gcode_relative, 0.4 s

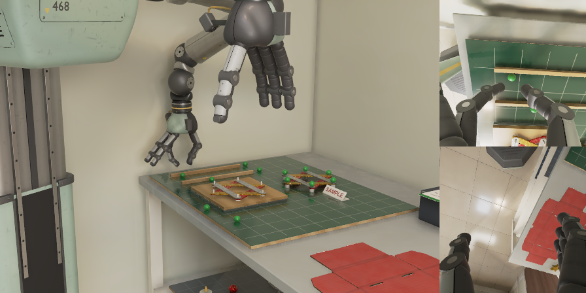R 513 -21 357, 0 0 -100, 0 100 0, 126, tips 0 -75 145, 23 74 147, 0 74 147, -23 74 147. L -77 521 61, 0 1 -100, 43 90 1, 23, tips 0 21 145, 23 -103 129, 0 -20 147, -23 -103 129. Base. Camera 948 -688 487, -58 78 -24, 81 59 0

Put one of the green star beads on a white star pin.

T2 G91 G1 X-3.8 Y-1.3 Z-5.1 A-0.3 B0.3 C0.0 S23.4
